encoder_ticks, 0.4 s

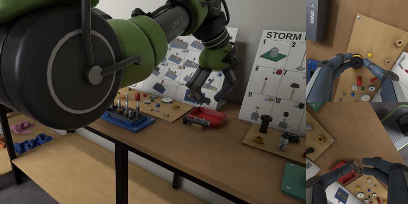R joints -1 -10 119 -23 -76 -145, 450 -255 111, 0 0 -100, -82 58 0, 21, tips 0 -20 129, 12 18 130, -12 19 130. L joints -13 -2 102 -17 -64 -153, 511 153 60, 0 1 -100, 98 20 0, 23, tips 0 21 145, 12 -19 146, -12 -19 146. Torso joints 642. Base. Camera -50 -405 302, 78 51 -37, 56 -83 5
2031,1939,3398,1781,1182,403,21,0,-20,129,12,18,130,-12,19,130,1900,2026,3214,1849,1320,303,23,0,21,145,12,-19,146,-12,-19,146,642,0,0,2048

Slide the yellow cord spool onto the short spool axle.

2031,1940,3398,1782,1182,403,21,0,-20,129,12,18,130,-12,19,130,1720,1989,3304,1760,1204,458,8,0,13,143,12,-13,145,-12,-13,144,642,0,0,2048
